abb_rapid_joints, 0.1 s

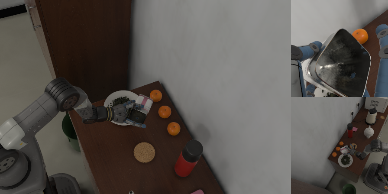R joints -20 69 98 -146 61 -20, 575 81 952, 93 -18 -31, -34 -16 -93, 67, tips 0 -43 123, 76 0 122, 0 37 123, -76 0 122. Torso joints 342. Camera 224 -500 2189, 29 44 -85, 90 -42 8
MoveAbsJ [-19.6,69.0,98.2,-146.4,61.3,-20.4], vmax, fine, tool0;
g_MoveTo 66.8;
Set_thumb [0.0,-43.3,122.8];
Set_index [75.7,0.0,121.6];
Set_middle [0.0,36.9,122.7];
Set_ring [-75.7,0.0,121.6];
Set_torso [341.6];

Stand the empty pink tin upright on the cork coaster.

MoveAbsJ [-16.2,65.9,101.9,-147.6,58.4,-35.0], vmax, fine, tool0;
g_MoveTo 52.0;
Set_thumb [0.0,-12.0,113.0];
Set_index [75.6,0.0,121.6];
Set_middle [0.0,-5.1,101.7];
Set_ring [-75.6,0.0,121.6];
